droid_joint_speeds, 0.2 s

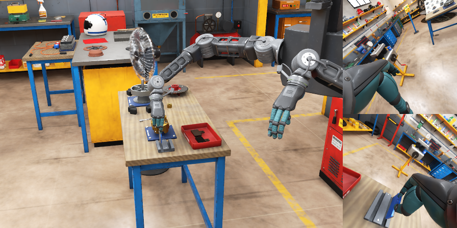R joints 54 89 -78 82 132 -48 -74, 452 -565 100, 0 -1 -100, 72 70 -1, 8, tips 15 30 124, 16 64 125, 6 44 68, -10 40 59. L joints 76 30 -60 102 48 -97 58, 584 86 347, 0 0 -100, -100 0 0, 96, tips 15 12 123, 21 -106 124, 4 -106 125, -13 -107 122. Torso joints 380. Camera 1613 518 850, -69 -60 -39, -65 76 -2

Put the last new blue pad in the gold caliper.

[-0.04, 0.27, 0.03, 0.39, -0.28, 0.48, 0.87, 1.00, 0.000, 0.000, 0.000, 0.000, 0.000, 0.000, 0.000, 0.000, -0.010, 0.000, 0.005, -0.008, 0.00, 0.00, 0.00, -0.01, 0.00, 0.00, 0.00, 0.00, 0.000, 0.000, 0.000, 0.000, 0.000, 0.000, 0.000, 0.000, 0.000, 0.000, 0.000, 0.000, 0.000]
